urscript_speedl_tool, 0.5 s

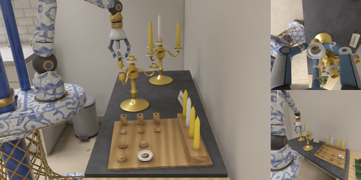R -103 398 1379, 2 100 -4, 86 -4 -51, 50, tips 0 -33 146, 28 17 146, -29 16 146. Base. Camera 653, -2 40 92, 100 6 0

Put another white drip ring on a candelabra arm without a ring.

speedl(in_tool([0.002, -0.003, 0.021, -0.02, 0.00, 0.00]), a=5)
rq_move(191)
set_thumb([0.000, 0.000, 0.000])
set_index([0.000, 0.000, 0.000])
set_middle([0.000, 0.000, 0.000])
set_base([0.000, 0.000, 0.000])
